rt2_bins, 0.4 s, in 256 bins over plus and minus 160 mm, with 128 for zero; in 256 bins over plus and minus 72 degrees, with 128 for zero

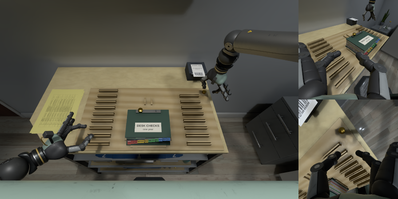R 626 -337 113, 4 -2 -100, -58 -81 -1, 38, tips 0 -28 145, 23 101 131, 0 27 147, -23 102 129. L 348 262 172, 66 -69 -30, -72 -69 0, 38, tips 0 29 144, 23 -101 130, 0 -27 147, -23 -102 129. Base. Head 0 55. Camera 126 1 725, 57 0 -82, 0 -100 0

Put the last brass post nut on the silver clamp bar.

0 167 116 88 130 131 167 179 128 128 128 128 128 128 128 128 128 128 128 128 128 128 128 128 128 128 179 128 128 128 128 128 128 128 128 128 128 128 128 128 128 128 128 128
